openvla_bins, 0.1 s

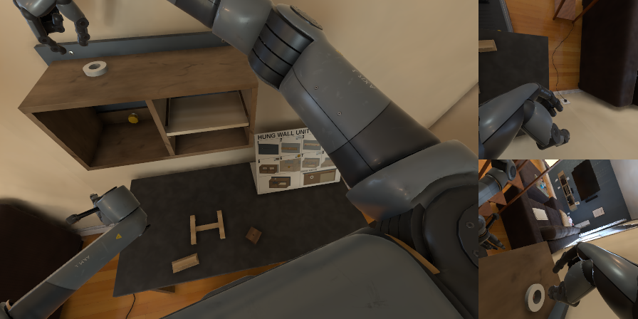R -354 -246 412, -27 27 92, -83 42 -36, 14, tips 17 26 124, 25 68 125, 6 44 75, -13 40 67. L -460 143 642, -79 -31 53, -5 -83 -56, 36, tips 17 -20 124, 26 -73 124, 6 -73 124, -13 -40 67. Base. Head -21 54. Camera 868, 0 -60 -80

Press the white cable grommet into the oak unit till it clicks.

128 128 126 128 128 128 36 128 128 128 128 128 128 128 128 128 128 128 128 128 128 128 128 128 128 96 128 128 128 128 128 128 128 128 128 128 128 128 128 128 128 128 128
